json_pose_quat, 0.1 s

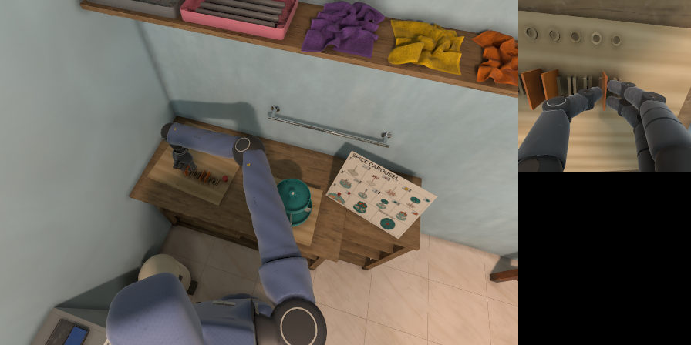R 895 169 58, 4 6 -100, 49 87 7, 7, tips 0 -15 177, 15 14 178, -15 14 178. Base. Camera 108 -148 1371, 48 -5 -88, -11 -99 0
{"arm": {"position": [0.895, 0.169, 0.058], "rotation": [0.010, 0.253, 0.967, 0.034], "gripper": 0.007, "thumb": [0.000, -0.015, 0.177], "index": [0.015, 0.014, 0.178], "middle": [-0.015, 0.014, 0.178]}, "base": [0.000, 0.000, 0.000]}

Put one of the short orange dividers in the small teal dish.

{"arm": {"gripper": 0.001, "thumb": [0.000, -0.010, 0.176], "index": [0.015, 0.010, 0.178], "middle": [-0.015, 0.010, 0.178]}}
